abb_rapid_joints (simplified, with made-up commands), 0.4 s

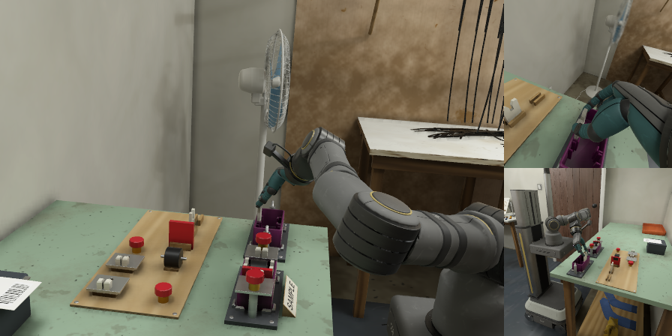R joints -44 78 -103 128 100 52 9, 430 -267 94, 55 -2 -83, -5 -100 -1, 14, tips 14 21 104, 14 58 105, 5 38 53. Torso joints 436. Base. Camera 386 771 485, 6 -95 -30, -99 -8 6
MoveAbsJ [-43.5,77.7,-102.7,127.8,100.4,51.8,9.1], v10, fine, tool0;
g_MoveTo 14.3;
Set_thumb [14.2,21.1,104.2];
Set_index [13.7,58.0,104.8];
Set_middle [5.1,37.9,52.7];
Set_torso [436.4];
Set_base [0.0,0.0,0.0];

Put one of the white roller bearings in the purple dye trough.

MoveAbsJ [-43.7,78.2,-100.7,128.5,102.6,50.5,8.1], v30, fine, tool0;
g_MoveTo 0.4;
Set_thumb [15.3,38.0,99.2];
Set_index [15.5,41.4,99.8];
Set_middle [5.1,37.5,53.3];
Set_base [0.0,-0.1,0.0];
